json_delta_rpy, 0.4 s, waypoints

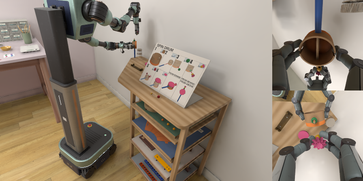R 679 -111 1194, 12 -3 -99, 88 47 9, 8, tips 0 -13 145, 12 12 146, -12 13 146. L 666 -82 1073, 47 -87 11, 87 48 10, 65, tips 0 42 146, 12 -40 147, -12 -41 147. Base. Camera -704 -1050 1544, 71 48 -52, 57 -82 3

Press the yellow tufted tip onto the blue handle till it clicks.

{"right": {"position": {"x": -15.4, "y": 18.7, "z": -35.7}, "rotation": {"roll": 1.0, "pitch": 2.9, "yaw": 1.4}, "grip": 0.00, "thumb": {"thumb_x": 0.0, "thumb_y": 4.7, "thumb_z": -2.0}, "index": {"index_x": 0.0, "index_y": -3.1, "index_z": -1.1}, "middle": {"middle_x": 0.0, "middle_y": -5.0, "middle_z": -1.4}}, "left": {"position": {"x": 2.9, "y": 1.7, "z": -27.3}, "rotation": {"roll": 0.0, "pitch": 1.1, "yaw": 1.1}, "grip": 0.40, "thumb": {"thumb_x": 0.0, "thumb_y": -21.0, "thumb_z": -3.2}, "index": {"index_x": 0.0, "index_y": 15.2, "index_z": -2.4}, "middle": {"middle_x": 0.0, "middle_y": 16.4, "middle_z": -2.2}}, "base": {"forward": 0.2, "left": 0.1, "turn_left": 0.0}}
